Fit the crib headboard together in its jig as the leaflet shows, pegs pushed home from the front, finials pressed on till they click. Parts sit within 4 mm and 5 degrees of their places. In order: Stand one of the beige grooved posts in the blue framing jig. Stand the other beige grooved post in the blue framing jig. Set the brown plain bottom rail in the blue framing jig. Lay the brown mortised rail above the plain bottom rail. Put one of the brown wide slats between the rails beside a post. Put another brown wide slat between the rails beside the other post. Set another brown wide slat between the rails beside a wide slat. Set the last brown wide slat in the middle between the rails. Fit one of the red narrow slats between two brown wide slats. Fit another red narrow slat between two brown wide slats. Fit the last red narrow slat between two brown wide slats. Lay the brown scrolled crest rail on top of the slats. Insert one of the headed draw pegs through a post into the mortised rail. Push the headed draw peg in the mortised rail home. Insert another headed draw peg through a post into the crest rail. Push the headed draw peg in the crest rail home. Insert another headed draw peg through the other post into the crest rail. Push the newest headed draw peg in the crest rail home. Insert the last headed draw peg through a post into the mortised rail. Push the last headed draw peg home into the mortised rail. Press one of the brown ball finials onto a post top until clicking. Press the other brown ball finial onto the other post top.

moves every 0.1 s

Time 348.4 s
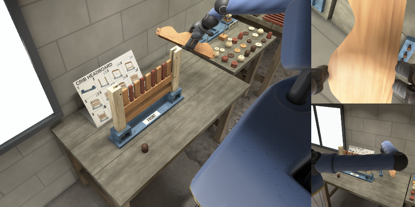C547 R551721586467579551474544414092t500440677i515555678m485555678e683625517

R498456486515487504500
R499456486515487504500
R499456486514487504500e535504480
R498456486514487504500e534503479
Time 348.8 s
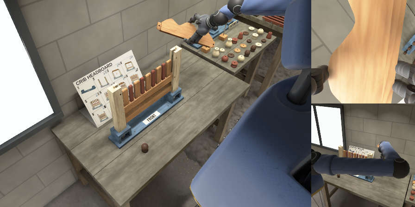C547 R550701580451564559488562423092t500440677i515555678m485555678e697626509

R498456487514487504500
R499459488514488503500
R499467490511490503500
R499477492508493503500
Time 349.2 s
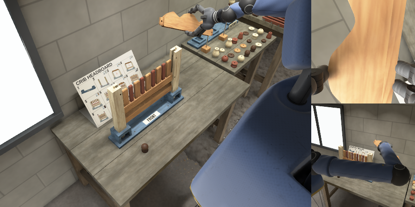C547 R549686576439551561497575434092t500440677i515555678m485555678e708628502

R499487495
R499494498502499501500
hold
R500498498
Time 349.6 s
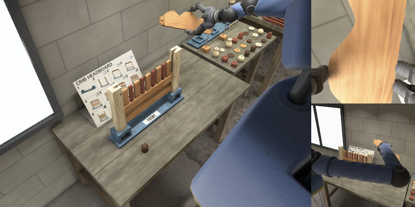C547 R549684576438549561497576436092t500440677i515555678m485555678e710629501

hold
B492506500
B480515500
B468524500
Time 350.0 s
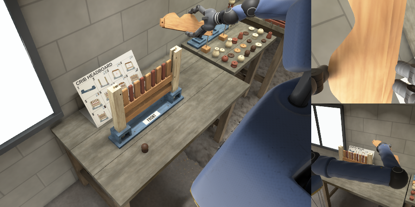C547 R549685571437549561497576435092t500440677i515555678m485555678e711629496

B461529500
B460530500
B466526500
B477518500
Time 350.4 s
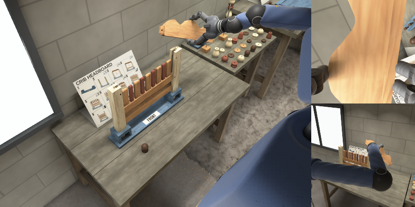C547 R548682549438549561497577436092t500440677i515555678m485555678e710629477

R500504506
hold
hold
hold
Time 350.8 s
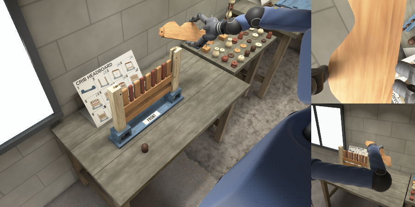C547 R548685550438549561497576435092t500440677i515555678m485555678e709630474

hold
hold
hold
hold
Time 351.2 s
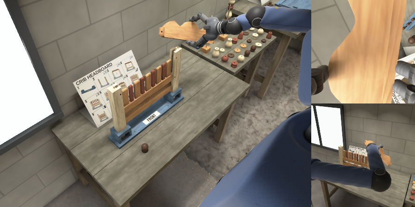C547 R548684549438549561497576436092t500440677i515555678m485555678e710629474

hold
hold
R496496485503499500500
R491495471507498500500
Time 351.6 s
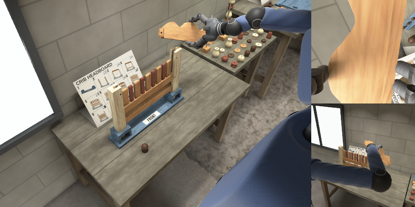C547 R547684546437547561498578437092t500440677i515555678m485555678e710630474

R486494456510497500500
R483494449512496500500
R480494445513496500500
R477495446514496500500e494507506
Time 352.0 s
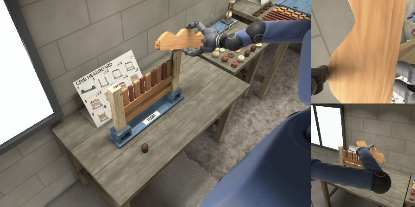C547 R540682525434536566500588452092t500440677i515555678m485555678e710633474

R471496448514496500500e485506512
R466496452514496500500e478511517
R465497459513497500500e472515522
R466497467512498501500e466520523
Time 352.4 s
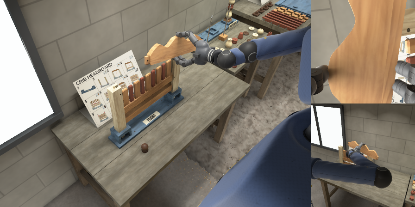C547 R529681509431525568503594467092t500440677i515555678m485555678e699635481

R467498472511498501500e462525523
R469498477510499500500
R470497480509499500500
R470497481508499501500
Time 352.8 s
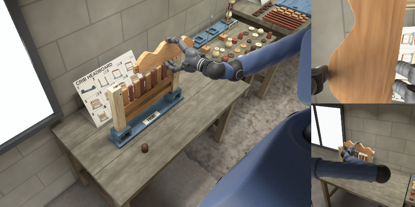C547 R514681498430516569504598481092t500440677i515555678m485555678e681646491

R469497481509499501500e445544518
R469498481509500501500e437547516
R468499483510500501500e438548511
R470502489508500501500e448540506
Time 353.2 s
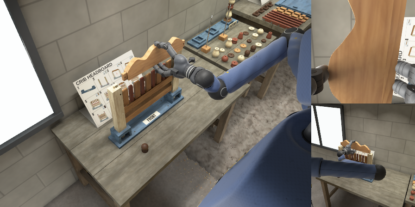C547 R502681491428508569504600492092t500440677i515555678m485555678e656663497

R473507496507501501500e461529503
R479509503
R486510506
R493505504501500501500
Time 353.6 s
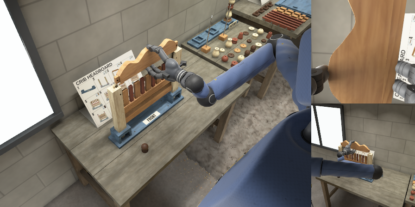C547 R494686493429505570503600497092t500440677i515555678m485555678e644672498

R497501500
hold
hold
hold
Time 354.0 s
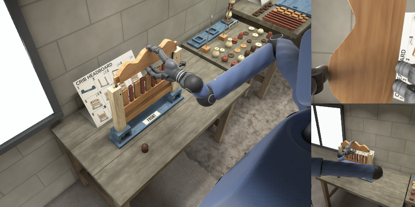C547 R494686493429504570503600497092t500440677i515555678m485555678e644672498

hold
R500498497
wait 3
R499503497
R499508497500499500500
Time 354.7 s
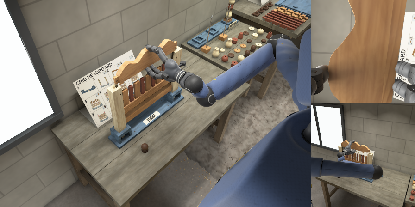C547 R494687493429504570503600497092t500440677i515555678m485555678e643672498

R499510498
R500508498
R500508497e503501499
R500508498e502501499
